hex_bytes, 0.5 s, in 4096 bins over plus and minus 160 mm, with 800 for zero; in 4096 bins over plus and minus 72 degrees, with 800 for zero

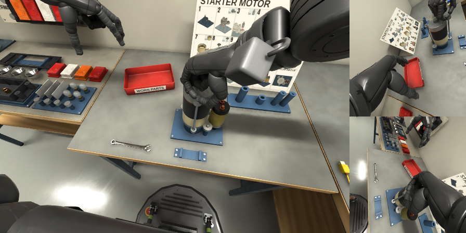R 44 243 200, -9 99 -6, -67 -1 74, 1, tips 18 34 107, 19 56 108, 7 43 69, -10 41 61, -22 40 55. L -203 200 359, 1 100 0, -91 1 -42, 94, tips 15 8 124, 24 -101 125, 6 -102 125, -10 -41 66, -21 -39 59. Base. Camera 1264, -2 84 54, 100 3 0

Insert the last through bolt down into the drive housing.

7F77F581079F7A27C2FA48017C48147F48508228008008008008008008008008008077FF7FD800800800046800800800800800800800800800800800800800800800800800800
